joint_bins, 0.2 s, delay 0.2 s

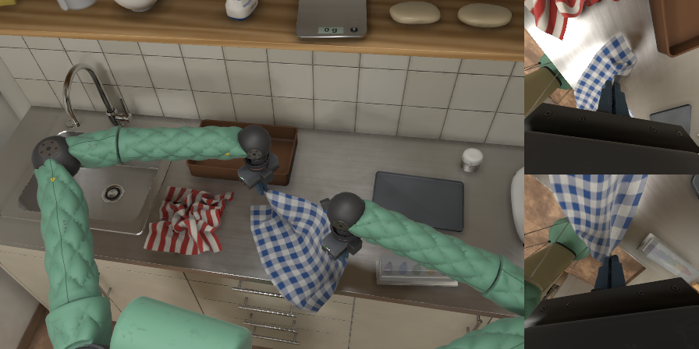R joints 79 60 -65 139 98 -104 26, 508 -232 190, 0 0 -100, 79 -61 0, 3. L joints 106 32 -99 111 -78 85 -50, 689 19 190, 0 0 -100, 79 -61 0, 3. Torso joints 676. Base. Camera -120 -258 1351, 58 19 -79, 20 -98 -10

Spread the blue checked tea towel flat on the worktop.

141 130 125 126 138 125 103 13 137 139 130 144 137 131 159 12 131 128 128 128
